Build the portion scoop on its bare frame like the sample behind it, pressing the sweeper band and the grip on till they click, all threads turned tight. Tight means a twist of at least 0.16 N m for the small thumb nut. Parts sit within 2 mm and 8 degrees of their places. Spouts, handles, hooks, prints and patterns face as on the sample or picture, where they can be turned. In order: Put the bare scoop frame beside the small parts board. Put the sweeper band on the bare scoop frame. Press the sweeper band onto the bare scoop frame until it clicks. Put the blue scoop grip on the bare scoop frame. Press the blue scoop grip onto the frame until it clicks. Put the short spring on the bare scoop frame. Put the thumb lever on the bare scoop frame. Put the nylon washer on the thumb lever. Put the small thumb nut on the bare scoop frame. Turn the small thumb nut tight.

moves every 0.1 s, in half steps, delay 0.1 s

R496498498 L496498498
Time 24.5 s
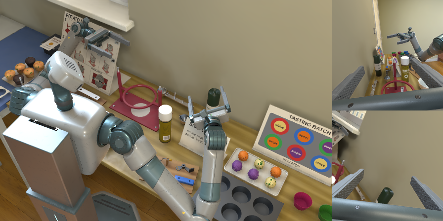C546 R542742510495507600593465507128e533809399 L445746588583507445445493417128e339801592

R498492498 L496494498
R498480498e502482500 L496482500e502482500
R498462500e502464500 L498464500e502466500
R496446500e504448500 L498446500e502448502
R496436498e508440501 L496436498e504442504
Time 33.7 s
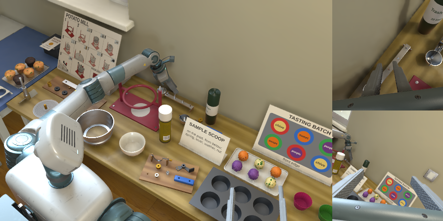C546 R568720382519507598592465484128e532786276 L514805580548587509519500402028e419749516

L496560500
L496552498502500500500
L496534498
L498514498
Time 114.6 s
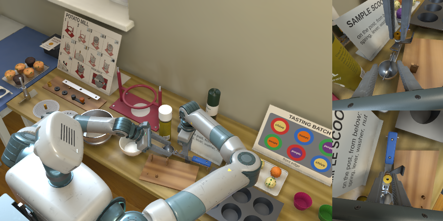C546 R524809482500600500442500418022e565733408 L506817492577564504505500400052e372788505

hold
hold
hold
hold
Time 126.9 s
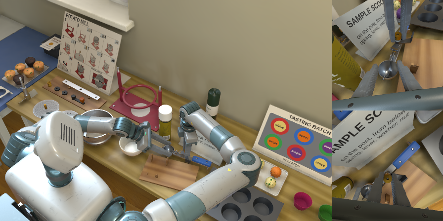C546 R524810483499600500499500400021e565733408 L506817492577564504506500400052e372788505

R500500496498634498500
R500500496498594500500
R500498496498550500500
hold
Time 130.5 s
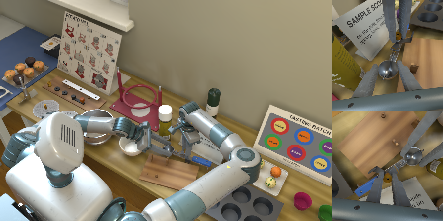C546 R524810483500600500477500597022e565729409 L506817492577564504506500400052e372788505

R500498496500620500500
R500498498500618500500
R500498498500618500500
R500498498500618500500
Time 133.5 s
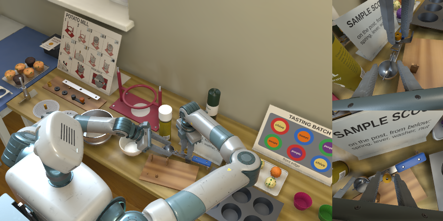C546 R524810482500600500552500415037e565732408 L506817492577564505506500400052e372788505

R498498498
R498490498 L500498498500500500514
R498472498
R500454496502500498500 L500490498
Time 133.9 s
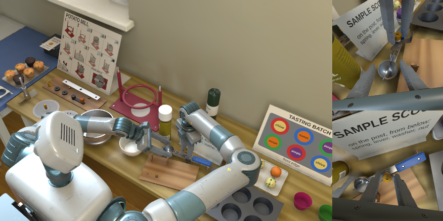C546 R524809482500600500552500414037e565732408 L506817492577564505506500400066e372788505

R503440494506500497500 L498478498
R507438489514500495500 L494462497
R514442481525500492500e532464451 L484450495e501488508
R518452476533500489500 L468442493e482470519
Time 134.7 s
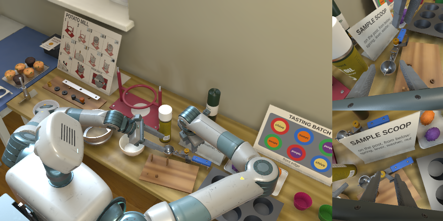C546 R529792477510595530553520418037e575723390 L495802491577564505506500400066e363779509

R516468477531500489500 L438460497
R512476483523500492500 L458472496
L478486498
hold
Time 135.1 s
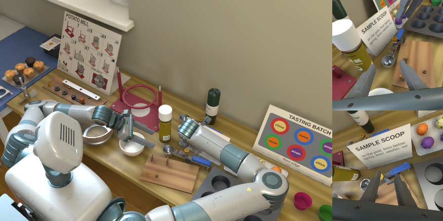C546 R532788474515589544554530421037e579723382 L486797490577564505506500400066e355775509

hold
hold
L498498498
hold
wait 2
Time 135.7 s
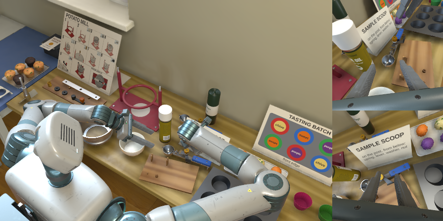C546 R532788474515589544554530421037e579723382 L486797491577564505506500400066e355775509

L498498500
hold
hold
hold
hold
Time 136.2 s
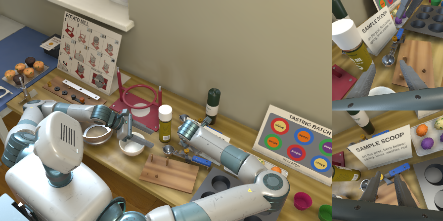C546 R532788474515589544554530421037e579723382 L486797491577564505506500400066e355774509

hold
hold
hold
hold
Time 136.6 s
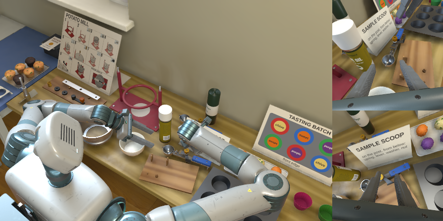C546 R532788474515589544554530421037e579723382 L486797491577564505506500400066e355774509

hold
hold
hold
hold
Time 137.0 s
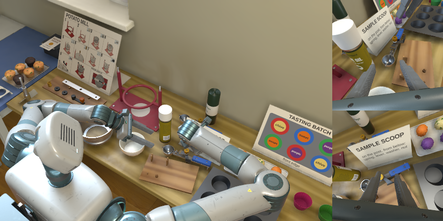C546 R532788474515589544554530421037e579723382 L486797491577564505506500400066e355774509

done
